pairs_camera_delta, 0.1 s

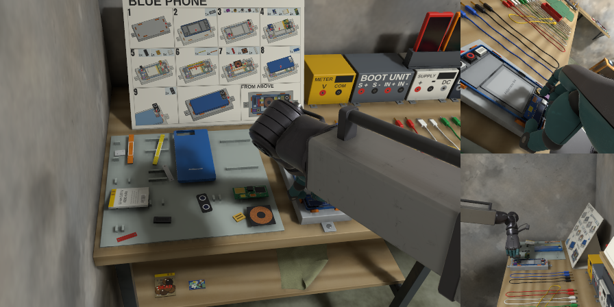R 164 84 772, -7 69 72, 98 -8 17, 23, tips 17 19 106, 17 78 105, 6 36 87, -9 31 78, -19 32 70. Base. Camera 588, 6 -76 -65

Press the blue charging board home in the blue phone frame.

position x=-8 y=+3 z=-6 rotation rx=-2.0 ry=-7.0 rz=-1.2 grip=-1 thumb thumb_x=+0 thumb_y=+0 thumb_z=+0 index index_x=+0 index_y=+0 index_z=+0 middle middle_x=+0 middle_y=+0 middle_z=-1 ring ring_x=+0 ring_y=+0 ring_z=+0 little little_x=+1 little_y=+0 little_z=+0 | base forward=+0 left=+0 turn_left=+0.0
